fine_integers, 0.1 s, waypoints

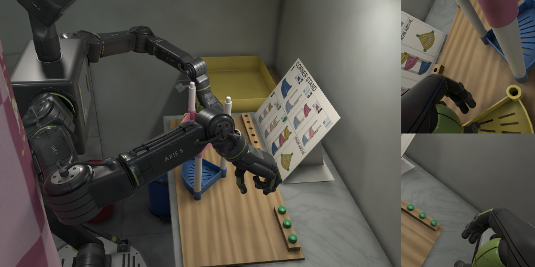R 524 -391 293, 1 0 -100, 100 0 1, 35, tips 15 22 124, 23 72 125, 6 72 125, -10 40 66, -21 39 60. L 483 164 83, -14 14 -98, -69 70 20, 21, tips 15 -30 124, 24 -66 125, 6 -65 125, -10 -40 65, -21 -39 59. Base. Camera 300 -1072 957, 11 80 -59, 99 -12 2
52380,-39056,29258,22118,22214,168,3490,1498,2186,12423,2326,7155,12495,605,7198,12547,-970,4034,6582,-2150,3902,5967,48338,16394,8294,11605,-28231,-2862,2060,1521,-2965,12374,2362,-6574,12506,631,-6475,12494,-967,-4023,6548,-2086,-3949,5898,0,0,0

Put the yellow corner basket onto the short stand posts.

52391,-39061,29214,22121,22217,165,3481,1510,2177,12425,2323,7161,12492,602,7205,12543,-971,4033,6591,-2132,3906,5898,48338,16394,4794,11701,-28163,-2930,1751,1522,-3014,12350,2362,-6374,12406,631,-6275,12394,-989,-4037,6601,-2101,-3928,5976,-26,50,11
